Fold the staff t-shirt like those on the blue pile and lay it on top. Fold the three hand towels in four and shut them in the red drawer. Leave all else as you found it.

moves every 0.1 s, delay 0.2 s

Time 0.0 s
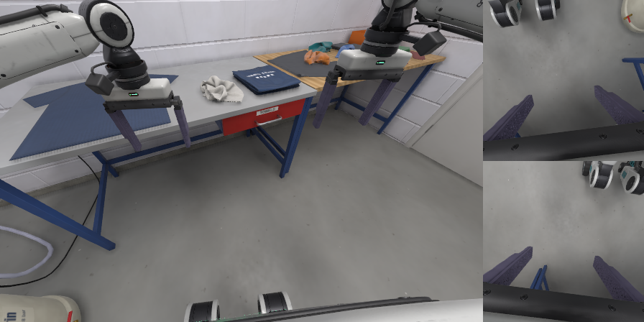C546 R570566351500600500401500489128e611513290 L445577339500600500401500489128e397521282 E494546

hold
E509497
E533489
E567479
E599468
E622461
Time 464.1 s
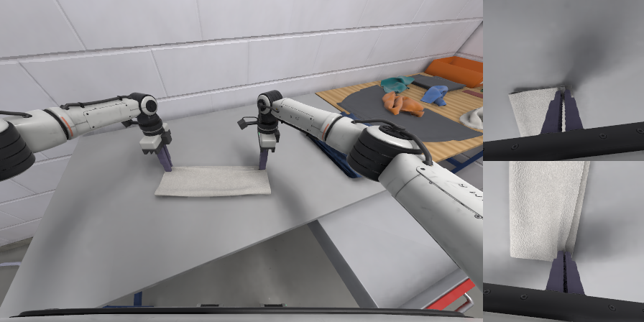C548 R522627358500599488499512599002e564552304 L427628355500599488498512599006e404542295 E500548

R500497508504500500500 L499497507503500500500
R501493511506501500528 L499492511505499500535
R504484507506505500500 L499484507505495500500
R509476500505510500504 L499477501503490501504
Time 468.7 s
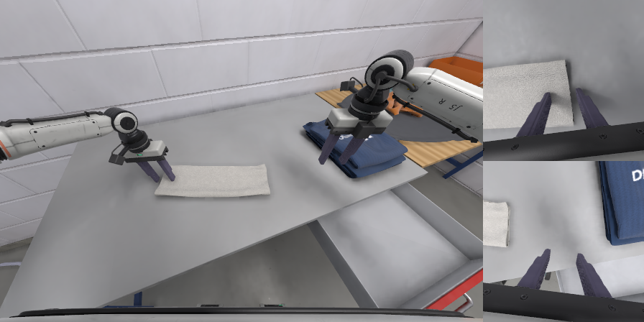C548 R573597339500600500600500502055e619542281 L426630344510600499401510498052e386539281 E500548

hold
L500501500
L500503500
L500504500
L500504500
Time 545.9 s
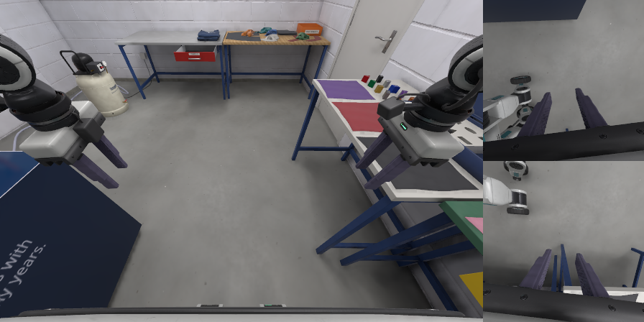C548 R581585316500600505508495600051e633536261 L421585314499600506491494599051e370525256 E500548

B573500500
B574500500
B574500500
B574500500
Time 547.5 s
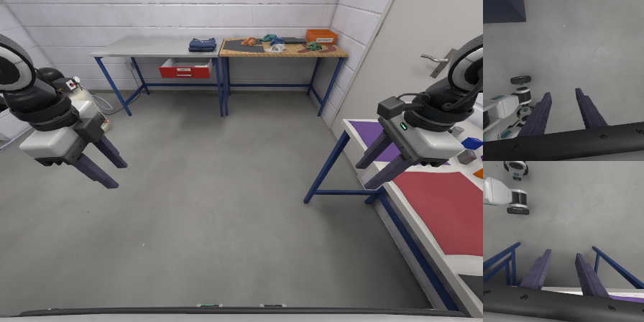C548 R581585316500600505508495600051e633536265 L421585314500600506491494599051e370525260 E500548

B566500500
B564500500
B562500500
B561500500
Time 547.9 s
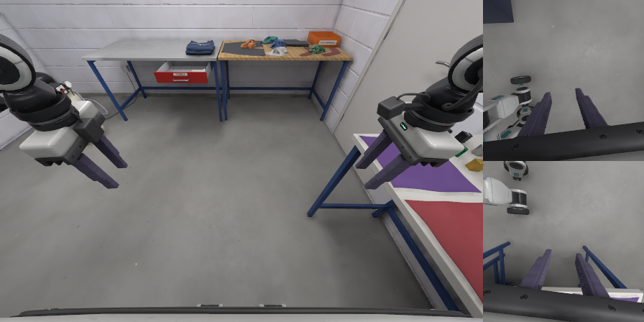C548 R581585315500600505508495600051e633536264 L421585314499600506491494599051e370525259 E500548

B559500500
B556500500
B553500500
B551500500
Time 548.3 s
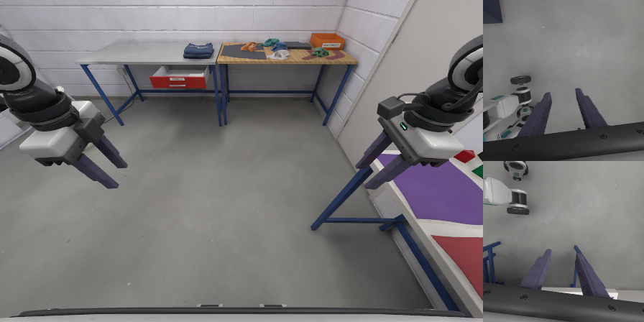C548 R581585315500600505508495600051e633536264 L421585314499600505491495599051e370525259 E500548

B549500500
B546500500
B543500500
B539500500
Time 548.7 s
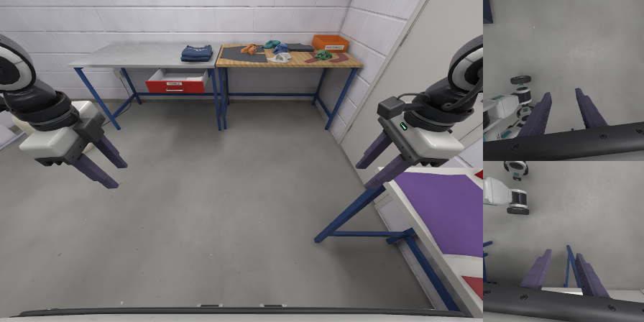C548 R581585315500600505508495600051e633536263 L421585314499600505491495599051e370525258 E500548

B536500500
B534500500
B531500500
B527500500
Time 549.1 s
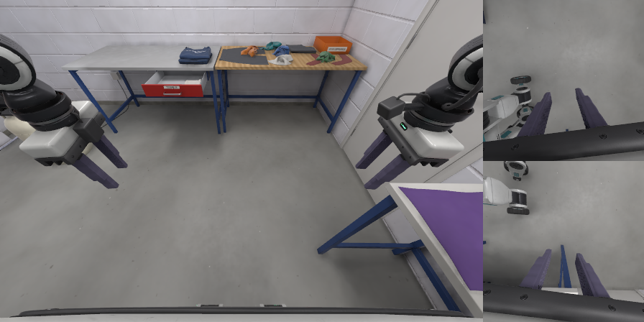C548 R581585315500600505508495600051e633536263 L421585314499600505491494599051e370525258 E500548

B523500500
B520500500
B517500500
B514500500
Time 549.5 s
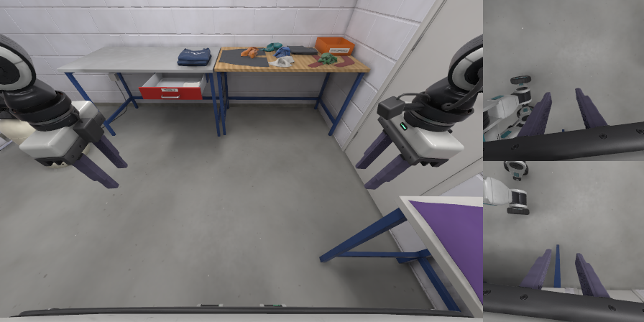C548 R581585315500600505508495600051e633536261 L421585314500600505491495599051e370525256 E500548

B510500500
B506500500
hold
hold
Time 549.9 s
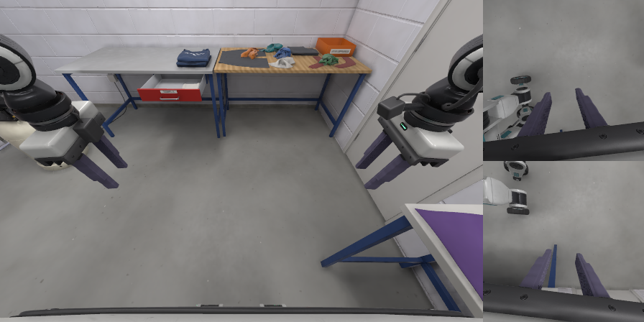C548 R581585315500600505508495600051e633536261 L421585314499600505491495599051e370525256 E500548

hold
B503500500
B508500498
B514500497
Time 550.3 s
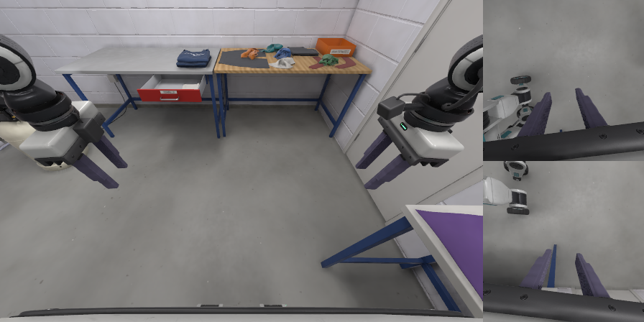C548 R581585316500600505508495600051e633536261 L421585314499600506491494599051e370525256 E500548

B521500496
B527500495
B533500493
B538500492
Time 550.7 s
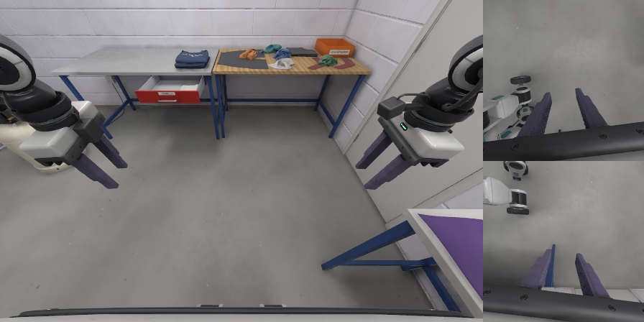C548 R581585316500600506508494600051e633536261 L421585315500600506491494599051e370525256 E500548

B543499491
B548499490
B552499489
B557500488
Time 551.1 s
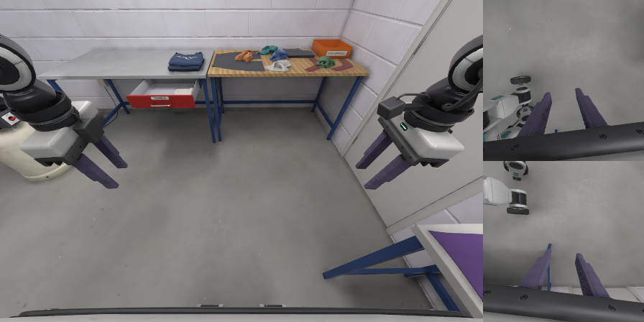C548 R581585316500600505508495600051e633536263 L421585314500600506491494599051e371525259 E500548

B561500487
B564499487
B566499486
B568499486
